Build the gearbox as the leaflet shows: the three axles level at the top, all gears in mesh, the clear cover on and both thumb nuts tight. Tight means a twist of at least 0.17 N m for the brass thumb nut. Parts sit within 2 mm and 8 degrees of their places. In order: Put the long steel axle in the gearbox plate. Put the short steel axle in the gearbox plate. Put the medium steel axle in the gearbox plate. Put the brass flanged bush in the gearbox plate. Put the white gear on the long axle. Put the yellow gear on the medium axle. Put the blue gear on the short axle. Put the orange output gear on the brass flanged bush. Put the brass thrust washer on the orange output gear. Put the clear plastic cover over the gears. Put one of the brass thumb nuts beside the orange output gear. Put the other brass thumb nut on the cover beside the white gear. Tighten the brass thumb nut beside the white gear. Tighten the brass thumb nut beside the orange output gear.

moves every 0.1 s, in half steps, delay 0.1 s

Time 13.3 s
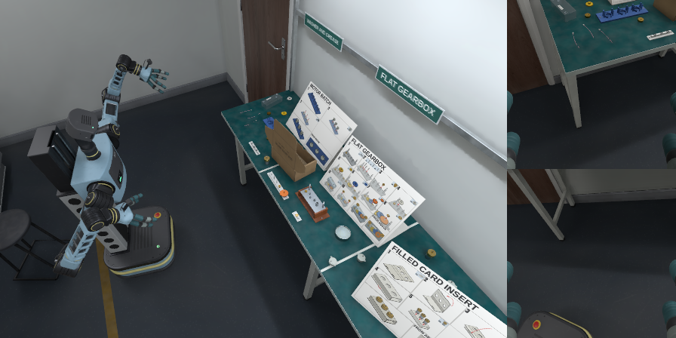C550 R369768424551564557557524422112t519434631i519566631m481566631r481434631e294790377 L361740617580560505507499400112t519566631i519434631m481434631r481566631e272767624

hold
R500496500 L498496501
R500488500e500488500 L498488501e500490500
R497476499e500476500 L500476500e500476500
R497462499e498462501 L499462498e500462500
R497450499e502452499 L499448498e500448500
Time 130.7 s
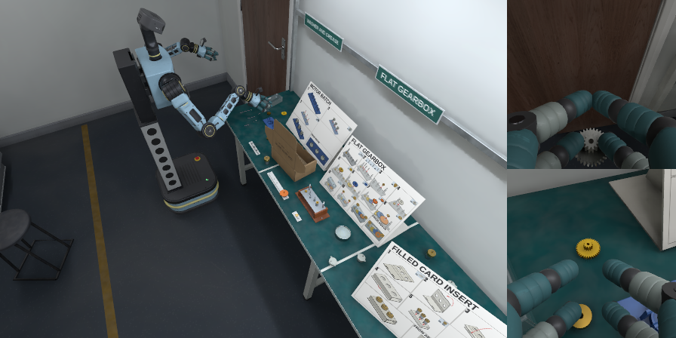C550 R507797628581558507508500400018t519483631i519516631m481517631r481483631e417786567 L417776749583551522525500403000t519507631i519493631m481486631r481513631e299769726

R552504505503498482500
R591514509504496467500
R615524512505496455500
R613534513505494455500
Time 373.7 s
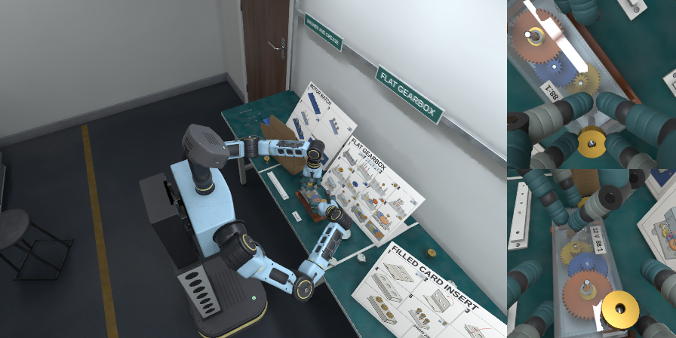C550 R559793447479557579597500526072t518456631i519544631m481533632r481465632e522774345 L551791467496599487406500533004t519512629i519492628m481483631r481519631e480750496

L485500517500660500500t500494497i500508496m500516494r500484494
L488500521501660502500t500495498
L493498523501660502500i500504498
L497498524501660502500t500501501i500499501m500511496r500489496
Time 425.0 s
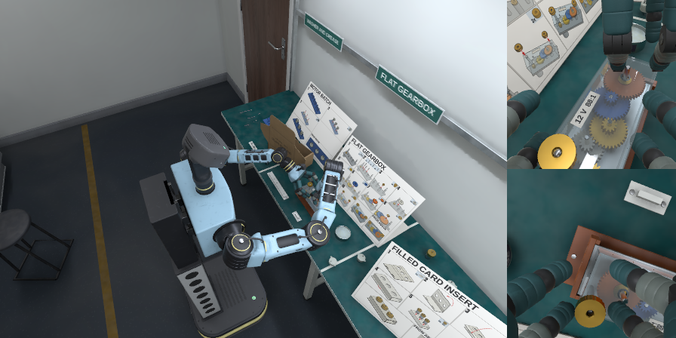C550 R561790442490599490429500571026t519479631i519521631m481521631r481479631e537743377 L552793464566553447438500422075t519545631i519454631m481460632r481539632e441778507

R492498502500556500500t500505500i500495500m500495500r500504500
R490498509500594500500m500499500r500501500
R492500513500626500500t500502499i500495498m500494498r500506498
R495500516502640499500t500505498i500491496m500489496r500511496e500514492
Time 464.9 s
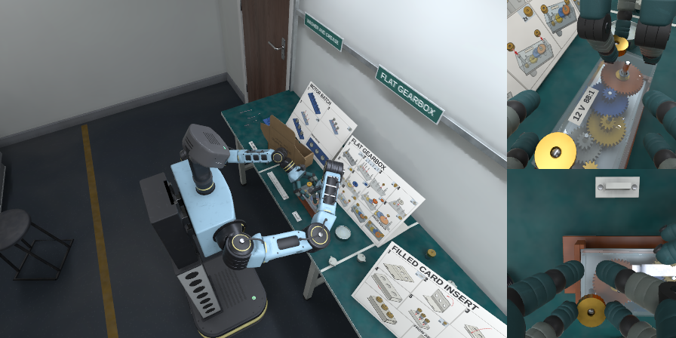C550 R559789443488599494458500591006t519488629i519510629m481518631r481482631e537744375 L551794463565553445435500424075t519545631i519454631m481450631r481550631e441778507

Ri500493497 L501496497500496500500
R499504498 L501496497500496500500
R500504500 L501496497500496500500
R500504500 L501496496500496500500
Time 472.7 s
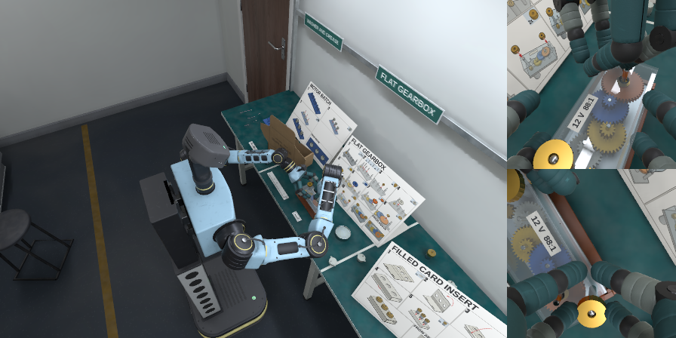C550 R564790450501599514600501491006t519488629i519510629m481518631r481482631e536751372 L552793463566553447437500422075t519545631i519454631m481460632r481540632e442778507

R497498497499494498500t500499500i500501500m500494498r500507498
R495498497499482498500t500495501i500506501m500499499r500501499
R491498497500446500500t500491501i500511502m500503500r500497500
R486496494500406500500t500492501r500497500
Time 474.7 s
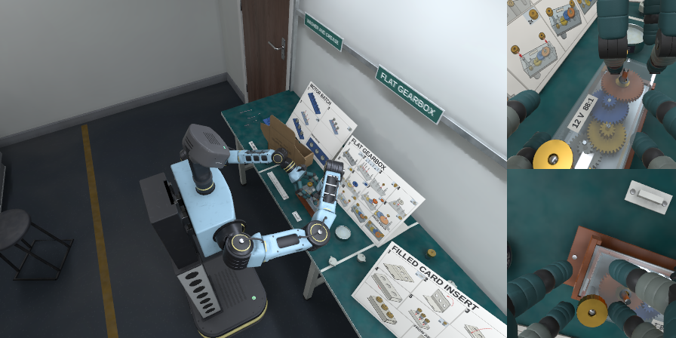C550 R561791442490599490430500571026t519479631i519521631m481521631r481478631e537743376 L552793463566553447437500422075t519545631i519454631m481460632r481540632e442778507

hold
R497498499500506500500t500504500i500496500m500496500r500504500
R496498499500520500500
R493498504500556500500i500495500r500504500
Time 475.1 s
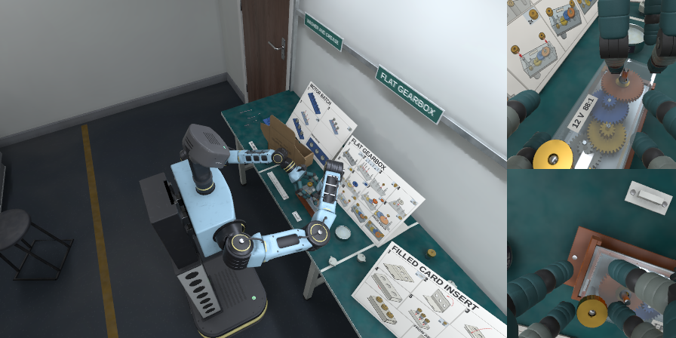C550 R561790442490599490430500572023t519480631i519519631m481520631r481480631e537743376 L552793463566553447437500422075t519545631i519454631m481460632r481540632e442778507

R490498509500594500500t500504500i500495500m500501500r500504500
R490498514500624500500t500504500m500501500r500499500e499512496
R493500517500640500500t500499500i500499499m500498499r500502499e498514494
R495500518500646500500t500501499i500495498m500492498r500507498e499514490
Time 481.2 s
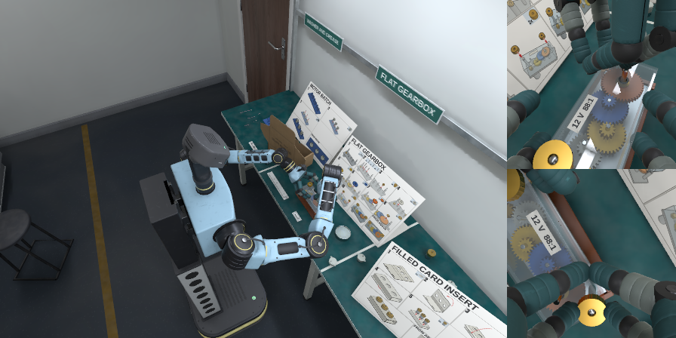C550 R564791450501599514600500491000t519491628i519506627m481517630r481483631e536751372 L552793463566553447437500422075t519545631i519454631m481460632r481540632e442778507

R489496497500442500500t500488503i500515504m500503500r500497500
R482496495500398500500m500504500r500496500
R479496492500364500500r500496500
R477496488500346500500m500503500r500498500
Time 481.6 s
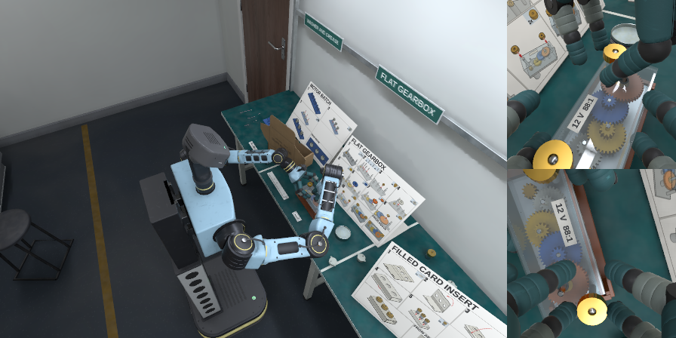C550 R563790449497599514597500524022t519480631i519519630m481520631r481480631e536751372 L552793463566553447437500422075t519545631i519454631m481460632r481540632e442778507

R481496485500340500500m500501500
R484498482500338500500
R489498478498338501500m500499500e503470518
R493498477500338500500
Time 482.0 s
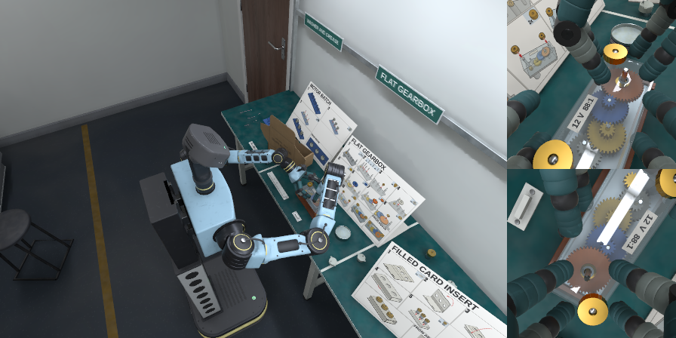C550 R560790447488599505536500593025t519479631i519521631m481522631r481479631e537747374 L552793463566553447437500422075t519545631i519454631m481460632r481540632e442778507

R497500476498338501500
R501500477500346500500
R501500483498386501500
R501500489498432501500
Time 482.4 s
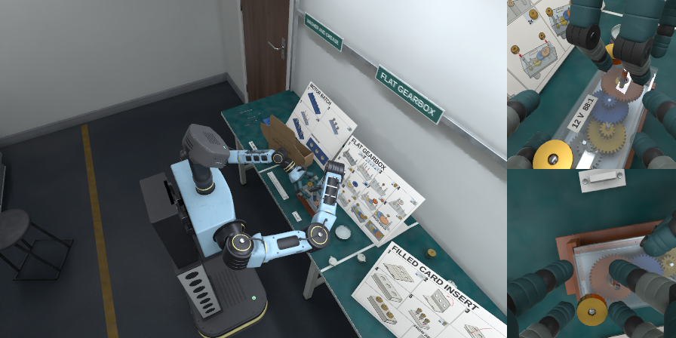C550 R560790444488599495464500593025t519479631i519521631m481521631r481479631e537744375 L552793463566553447437500422075t519545631i519454631m481460632r481540632e442778507

hold
R499498496500490500500
hold
R497498497
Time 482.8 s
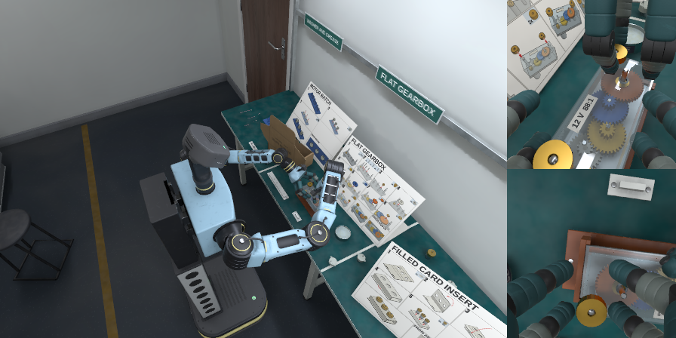C550 R560791443488599492446500584025t519479631i519521631m481521631r481479631e537743376 L552793463566553447437500422075t519545631i519454631m481460632r481540632e442778507

hold
Rt500504500i500496500m500496500r500505500
R497498499500506500500
R496498499500518500500t500504500i500496500m500496500
R494498506500558500500t500504500i500496500m500499500r500500501
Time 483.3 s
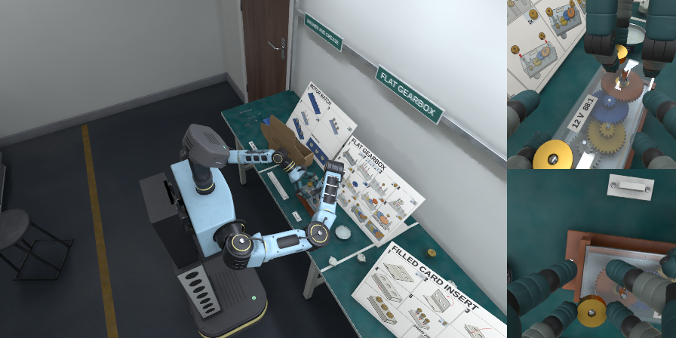C550 R560790443488599493447500585019t519483631i519518631m481519631r481481631e537743376 L552793463566553447437500422075t519545631i519454631m481460632r481540632e442778507

R493498511500602500500t500501500i500499500m500498500r500503499
R495498516500636500500t500503499i500494498m500493498r500508497e498516492
R498500520502654499500t500506498i500490496m500487496r500514495e500516485
R502498520502660499500t500507497i500488495m500485494r500515494
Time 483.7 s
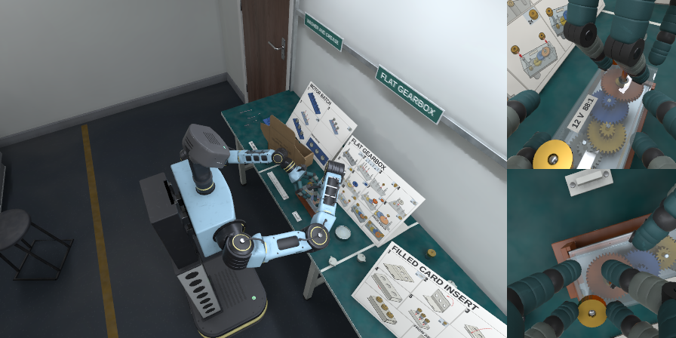C550 R560790445486599499496500600012t519486630i519514630m481518631r481483631e537745376 L552793463566553447437500422075t519545631i519454631m481460632r481540632e442778507

R506498519502662499500
R511498515502662499500
R514498512502662499500i500499500
R517498507502664499500t500498501i500503502m500491497r500510497
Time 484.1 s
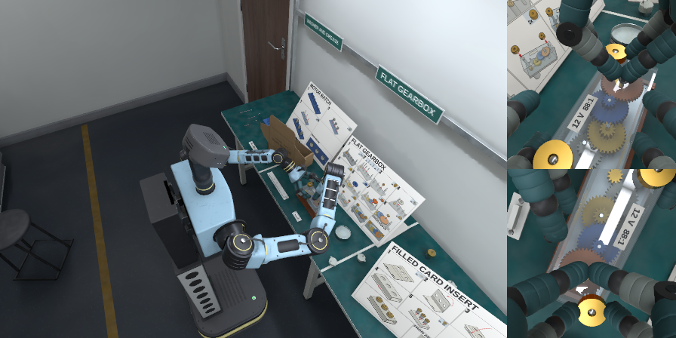C550 R561790449491599510574500568000t519491628i519505626m481517631r481483631e537748373 L552793463566553447437500422075t519545631i519454631m481460632r481540632e442778507

R518498505502656499500t500501500i500499500m500487495r500514495
R515498500502616499500i500498499m500486495e497508499
hold
R501498497
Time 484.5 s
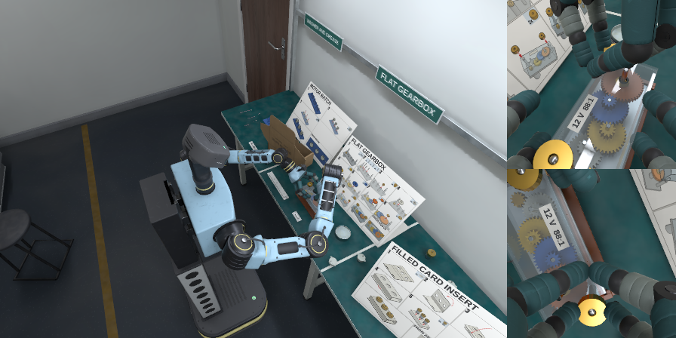C550 R564790450500599514600500498000t519491628i519506627m481517631r481483631e536751372 L552793463566553447437500422075t519545631i519454631m481460632r481540632e442778507

hold
hold
hold
R497498497500494500500t500500499i500499499m500487495
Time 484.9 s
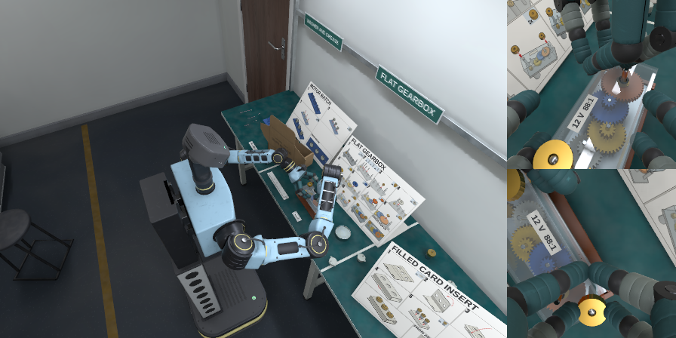C550 R564790450502599514600500491000t519491628i519505627m481517631r481483631e536751372 L552793463566553447437500422075t519545631i519454631m481460632r481540632e442778507

R495498497500482500500t500497501i500503501m500491497r500510497
R491498497500446500500t500492502i500510503m500498499r500502499
R484496497500406500500t500489503i500515504m500503500r500496500
R481496493500376500500t500491502m500503500r500496500
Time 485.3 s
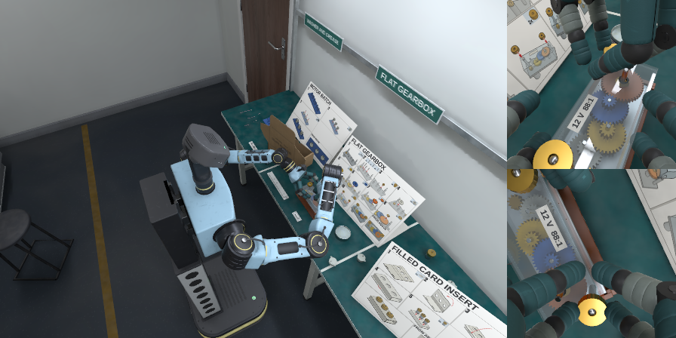C550 R564790450499599514600500506008t519486630i519510628m481518631r481482631e536751372 L552793463566553447437500422075t519545631i519454631m481460632r481540632e442778507

R480496490500360500500m500503500r500496500
R481498487500354500500i500504501r500498500
R483498485500352500500
R486498481498352501500
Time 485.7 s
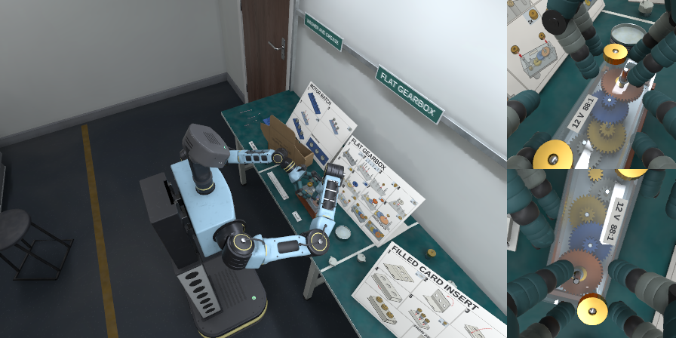C550 R561790448491599510570499572025t519479631i519520631m481521631r481478631e537749373 L552793463566553447437500422075t519545631i519454631m481460632r481540632e442778507

R489498478498352501500r500501500e503474518
R495498477498352501500m500499500e503472518
R499498477500352500500
R504498478501352502500
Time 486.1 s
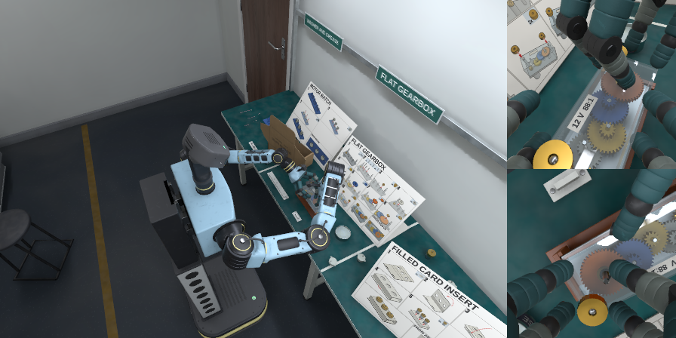C550 R560790445487599500498500600025t519479631i519521631m481521631r481479631e537745375 L552793463566553447437500422075t519545631i519454631m481460632r481540632e442778507

R504500480500360500500
R504500486498396501500
R501500491498438501500
hold
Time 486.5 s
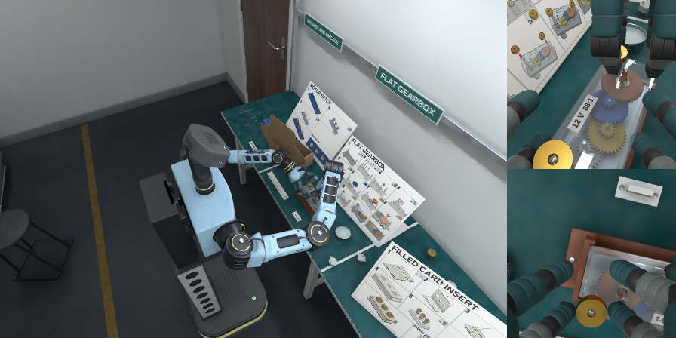C550 R561791442490599491435500576025t519479631i519521631m481521631r481479631e537743376 L552793463566553447437500422075t519545631i519454631m481460632r481540632e442778507

hold
hold
hold
R497498499502506499500t500505500i500495500m500496500r500505500
R497498499502518499500
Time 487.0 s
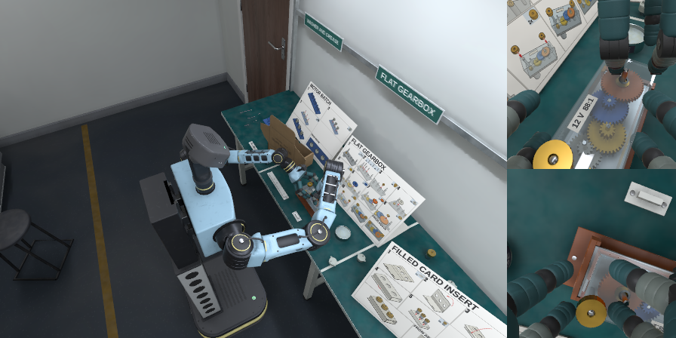C550 R561790442490599490429500571025t519479631i519521631m481521631r481479631e537742377 L552793463566553447437500422075t519545631i519454631m481460632r481540632e442778507

R495498504500556500500t500505500i500495500m500496500
R490498509500594500500t500502500i500498500m500500501r500501500
R490498514500626500500t500502499i500496498m500495498r500505498e499514496
R493498517500640500500t500505497i500491496m500490496r500511496e500514492
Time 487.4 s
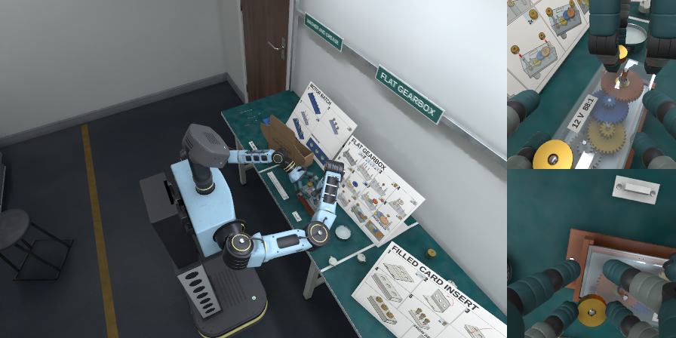C550 R560790443488599493447500585015t519485631i519516631m481519631r481482631e537743376 L552793463566553447437500422075t519545631i519454631m481460632r481540632e442778507

R497500518500646500500t500508497i500487495m500485494r500516494e499514490
R502498518500648500500
R505498517502648499500i500494498
R507498517502648499500i500498499
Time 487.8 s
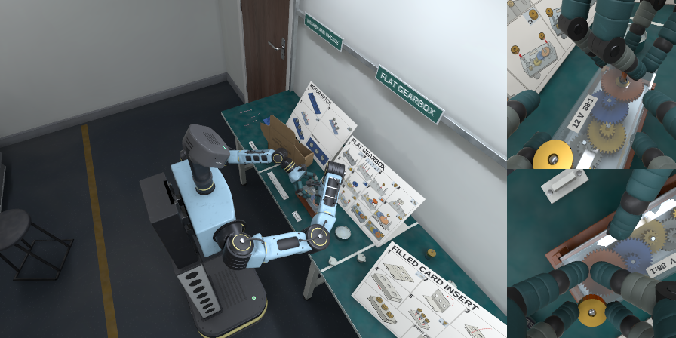C550 R560790446487599502520500598000t519491628i519506627m481518631r481483631e537746375 L552793463566553447437500422075t519545631i519454631m481460632r481540632e442778507

R511498513502648499500t500498501i500502501m500490497r500510497
R514498510502648499500t500494502i500508503m500496499r500504499
R517498507502650499500e498514492
R516498503502642499500t500499500i500501500m500491497r500509497
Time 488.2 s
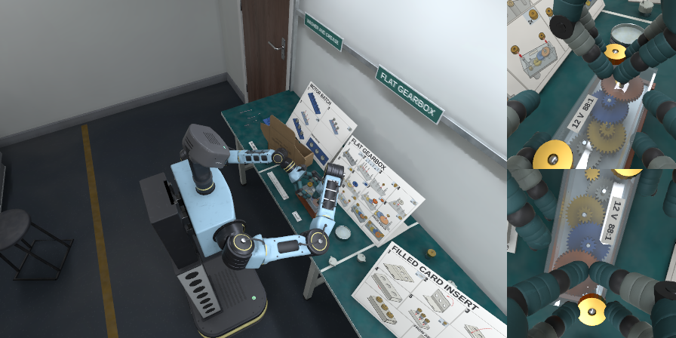C550 R562790449493599511584500554001t519490629i519507628m481518631r481483631e536749373 L552793463566553447437500422075t519545631i519454631m481460632r481540632e442778507

R511498503502606499500t500506498i500493497m500485495r500515494
hold
Rt500504498
Rt500501499
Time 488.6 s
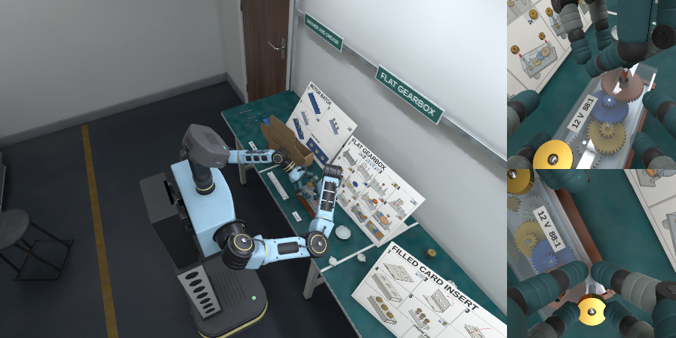C550 R564790450501599514600500495000t519491628i519506627m481517631r481483631e536751372 L552793463566553447437500422075t519545631i519454631m481460632r481540632e442778507

Rt500498501i500502501m500490497r500510497
Rt500494502i500508503m500497499r500504499
R497498497506500500500
R498496492533500498500t500495501i500508502m500498499r500502499
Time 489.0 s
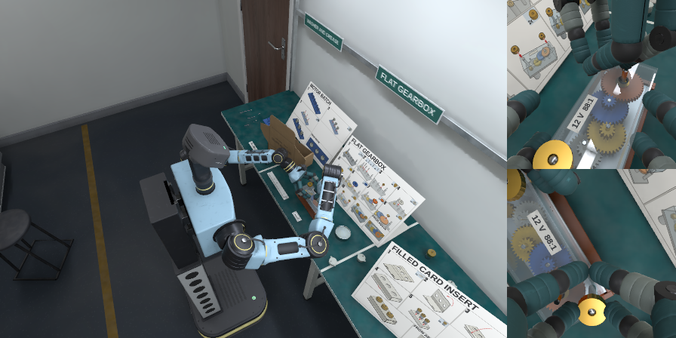C550 R564790450501599514600500491002t519490629i519507628m481518631r481483631e536751372 L552793463566553447437500422075t519545631i519454631m481460632r481540632e442778507

R496492487559500494500t500494501i500508502m500501500r500499500
R497490484557500495500t500493501i500508502m500502500r500497500
R496492489539498496500i500507501m500502500r500496500
Rm500502500
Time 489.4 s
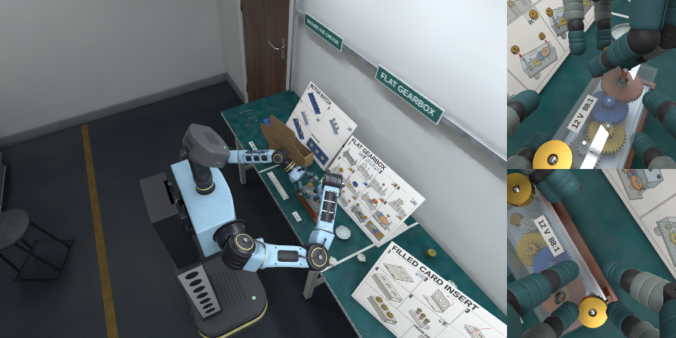C550 R564789449503593538600500491021t519481631i519518631m481520631r481481631e535758358 L552793463566553447437500422075t519545631i519454631m481460632r481539632e442778507

R497498499i500502500m500501500
hold
hold
hold
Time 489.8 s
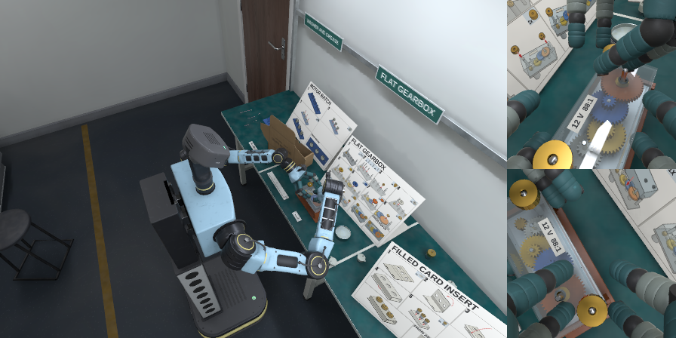C550 R564789449503591542600500492026t519479631i519521631m481521631r481479631e535758357 L552793463566553447437500422075t519545631i519454631m481460632r481539632e442778507

hold
R496498499500494500500
R496498499500484500500
R494496500500454500500
R491496499500422500500
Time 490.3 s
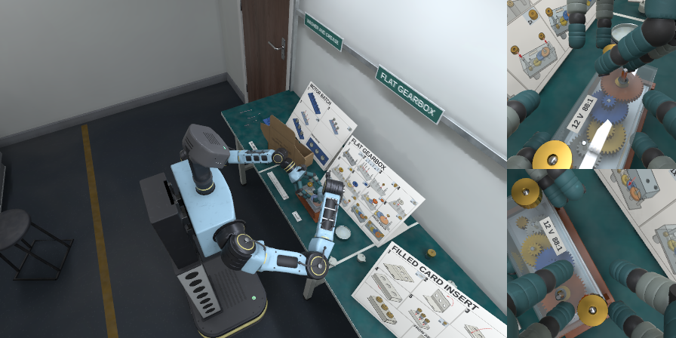C550 R564789449501591542600500497026t519479631i519521631m481521631r481478631e535758357 L552793463566553447437500422075t519545631i519454631m481460632r481539632e442778507

R489496497500396500500
R488496495502384499500
R487498493502380499500
R487498493502384499500
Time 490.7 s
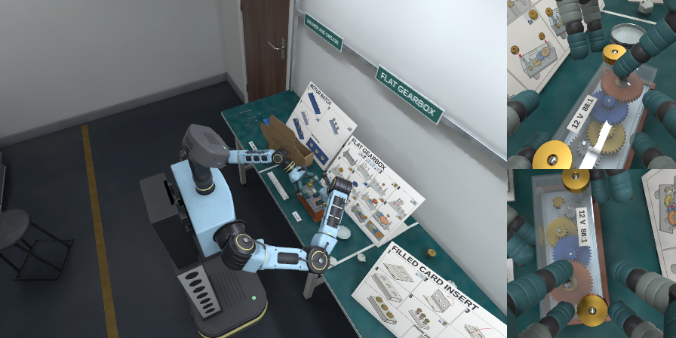C550 R563789448483591538591500540026t519479631i519521631m481521631r481478631e536755362 L552793463566553447437500422075t519545631i519454631m481460632r481539632e442778507

R489498493500414500500
R492498496500450500500
hold
R497498497
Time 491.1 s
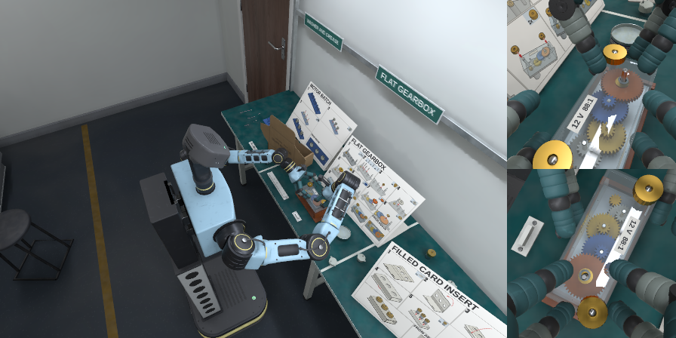C550 R561789448466591525560500580026t519479631i519521631m481521631r481478631e536751371 L552793463566553447437500422075t519545631i519454631m481460632r481539632e442778507

hold
hold
R497500499t500504500i500495500m500495500r500505500
Rr500510500
Rt500504500m500495500r500504500
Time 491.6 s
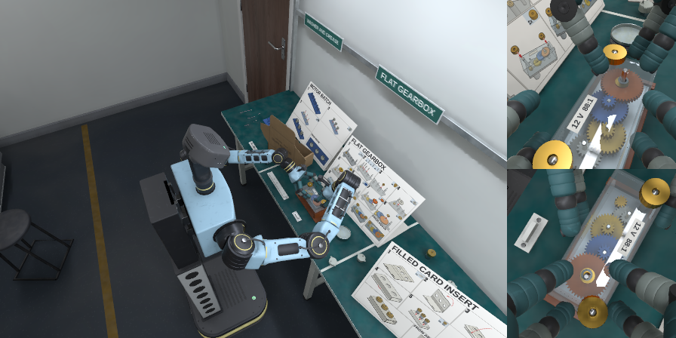C550 R561789447465591524558500582024t519480631i519520631m481520631r481479631e536750371 L552793463566553447437500422075t519545631i519454631m481460632r481539632e442778507

R497500497500502500500t500504500i500495500m500500499r500499500
Rt500504500i500495500m500500499r500499499
Rt500504500
Rt500505498i500492497m500488497r500512497
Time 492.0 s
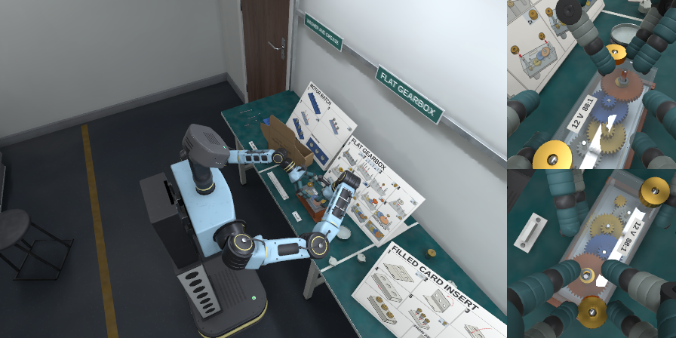C550 R561789447466591525558500581013t519485631i519514631m481520631r481481631e536750371 L552793463566553447437500422075t519545631i519454631m481460632r481539632e442778507

Rt500512493i500480489m500474489r500525489
Rt500520488i500469479m500463479r500536479
Rt500518490i500473481m500461477r500537477
Rt500510495i500484489m500468483r500530484
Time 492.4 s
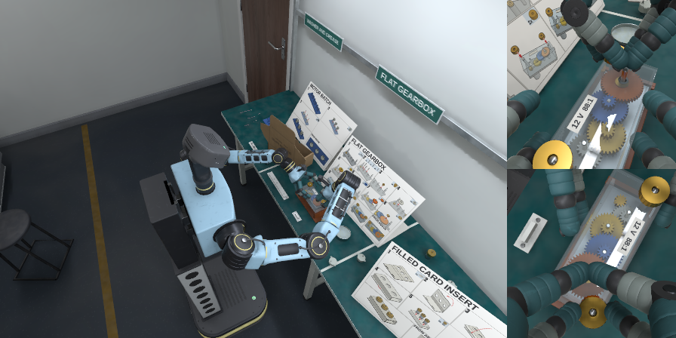C550 R561789447466591525559500581000t519493627i519504626m481518631r481484630e536750371 L552793463566553447437500422075t519545631i519454631m481460632r481539632e442778507

Rt500503499i500493496m500477490r500521491
Rt500497501i500502500m500486495r500512495
Rt500492503i500510503m500495499r500504499
R497498499500514500500r500504499
R500498500500532500500t500501499i500498499m500484494r500514495
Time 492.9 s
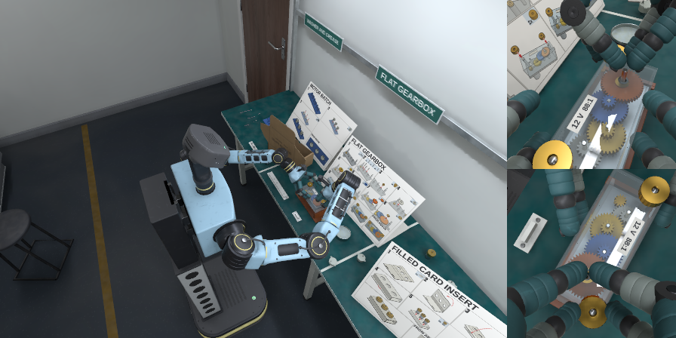C550 R561789447466591525559500581004t519488629i519508628m481518631r481483631e536750371 L552793463566553447437500422075t519545631i519454631m481460632r481539632e442778507

R501500502502550499500t500514493i500480489m500470485r500528486e502514466
R501500502502560499500t500522488i500469479m500460475r500538476
R503500501502564499500t500516491i500476484m500462476r500537477
R503498501502564499500t500509496i500486492m500469484r500529485
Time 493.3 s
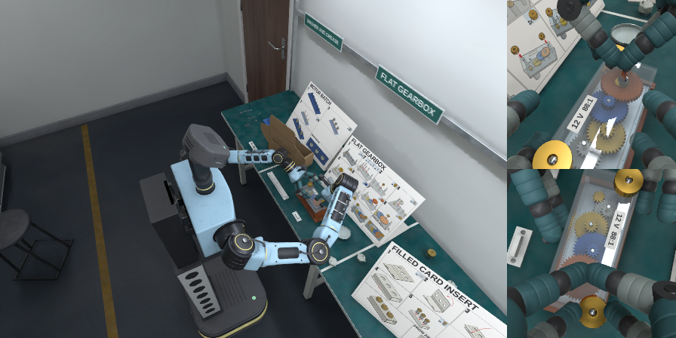C550 R562789448475591534580500561000t519493627i519502625m481517631r481485630e536753365 L552793463566553447437500422075t519545631i519454631m481460632r481539632e442778507

R503498501500552500500t500502499i500495498m500478490r500520491
R500498500t500496502i500505502m500487495r500511496
Rt500491503i500511504m500495498r500503499
Rm500494498
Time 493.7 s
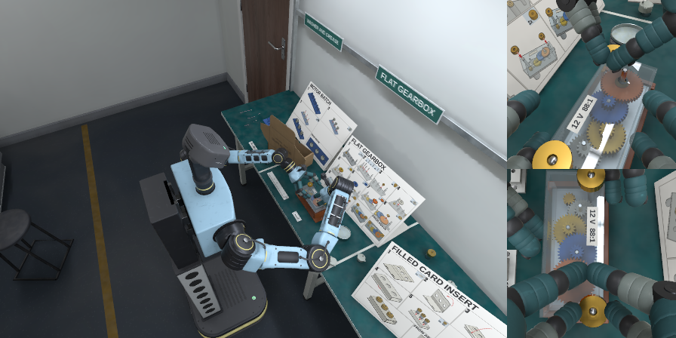C550 R563789448482591538591500542000t519490628i519505626m481518631r481484630e536755362 L552793463566553447437500422075t519545631i519454631m481460632r481539632e442778507

Rt500502499i500498499m500484494r500514495
Rt500515493i500480489m500470485r500528486
Rt500523488i500469479m500460475r500538476
Ri500475483
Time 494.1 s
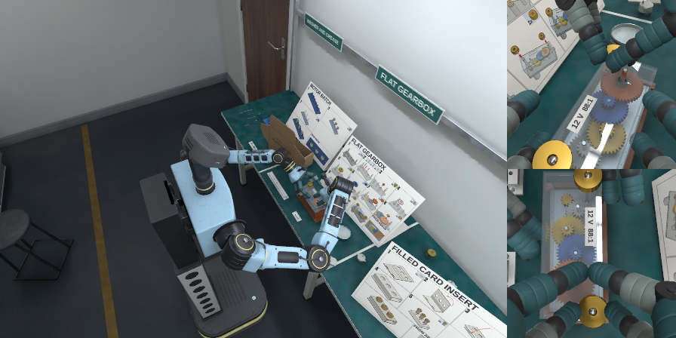C550 R563789449483591538591500541000t519492626i519503625m481517631r481485630e536755361 L552793463566553447437500422075t519545631i519454631m481460632r481539632e442778507

Rt500511495i500484490m500466481r500532482
Rt500504498i500493496m500474487r500524488
R497498499502512499500t500498501i500502501m500483493r500515494
R499498498502530499500t500492503i500511504m500493497r500505498
R502498499500548500500t500492503i500512504m500494498r500504499
R502498499500558500500t500498501i500503501m500487495r500510496
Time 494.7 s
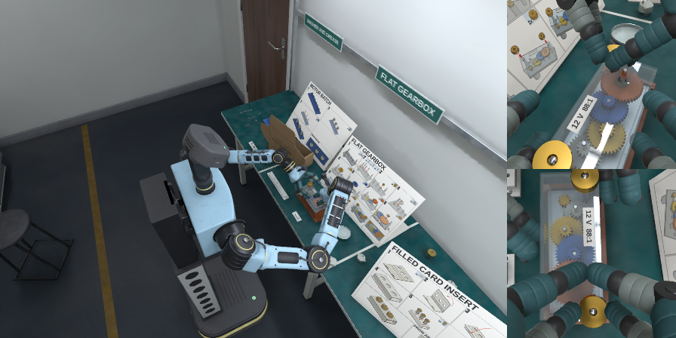C550 R563789449486591540594500534004t519488628i519508627m481519631r481484630e536756360 L552793463566553447437500422075t519545631i519454631m481460632r481539632e442778507

R504498501500562500500t500512495i500484492m500472487r500525488
R503498501502564499500t500522488i500469480m500460476r500537477
R503498501502554499500t500519489m500461475r500537476
R499498504502536499500t500512493i500482488m500465479r500534480
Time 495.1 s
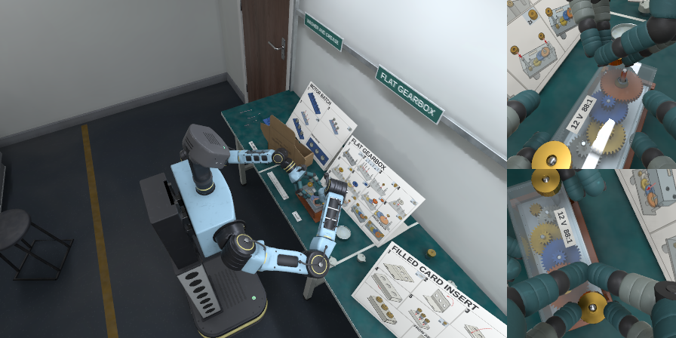C550 R564790448498591542600500506000t519492627i519503625m481516631r481484630e535757357 L552793463566553447437500422075t519545631i519454631m481459632r481539632e442778507

Rt500506497i500491494m500473486r500526487
Rt500499500i500499499m500482492r500517493
R498498507502504499500t500493503i500509504m500492497r500508498
Rt500491504i500512505m500496499r500503500
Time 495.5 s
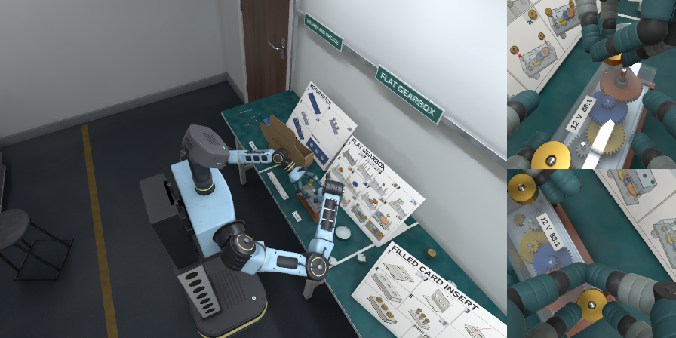C550 R564790448504591542600500491000t519491626i519503624m481516631r481485630e535758356 L552793463566553447437500422075t519545631i519454631m481459632r481539632e442778507

hold
Rt500506498i500493497m500481492r500518493
Rt500519491i500475486m500467482r500532483
Rt500523487i500469479m500461475r500539476
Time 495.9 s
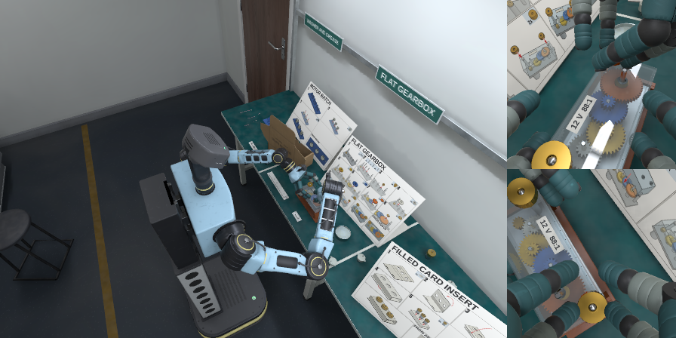C550 R564789448504591542599500490011t519485630i519512628m481518631r481483631e535758356 L552793463566553447437500422075t519545631i519454631m481459632r481539632e442778507

Rt500515491i500478484r500538476
R497498503502498499500t500511494i500484489m500465480r500534480
R497498503502492499500t500504498i500493496m500474488r500525488
R497496503500480500500t500491503i500511504m500492497r500508497
R492496502499448498500t500483504i500522506m500503500r500496500
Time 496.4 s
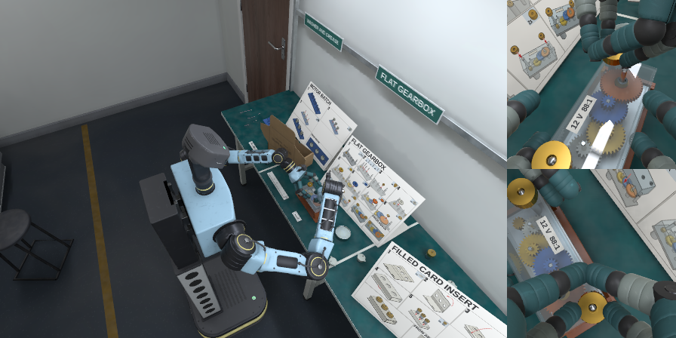C550 R564789448504591542600500490000t519492626i519502624m481517631r481484631e535759356 L552793463566553447437500422075t519545631i519454631m481459632r481539632e442778507

R490494503499416498500t500484504i500522506m500505500r500495500
R487494500500392500500t500491502i500515504r500495500
R486496496500380500500t500498501i500506502m500503500
R486498494501376502500i500501501m500501500r500499500
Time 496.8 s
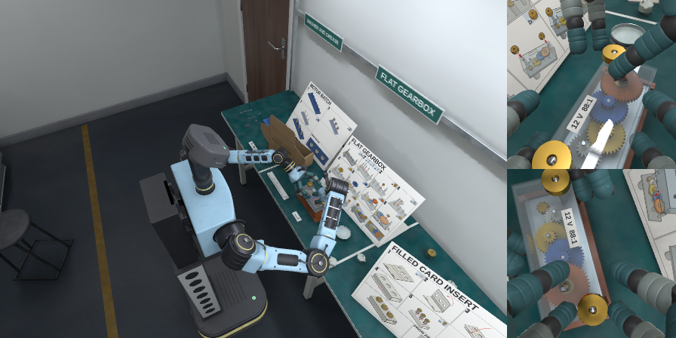C550 R563789449490591540597500525030t519476631i519522630m481521631r481480631e536756360 L552793463566553447437500422075t519545631i519454631m481459632r481539632e442778507

R489498493503384501500t500501500i500499500m500499500
R492498494503416501500t500501500m500499500
R492498496502452499500t500501500r500501500
Rt500501500i500499500
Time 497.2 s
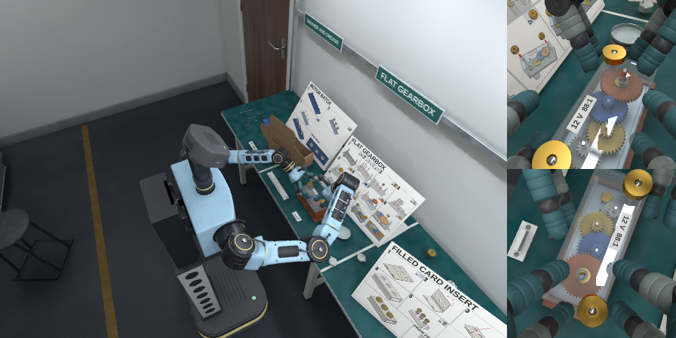C550 R561789448468591527565500576031t519477631i519523631m481521631r481478631e537751369 L552793463566553447437500422075t519545631i519454631m481459632r481539632e442778507

R497498497t500501500i500499500
Rt500501500
Rt500502500i500498500
Rt500507500i500494500m500495500r500506500
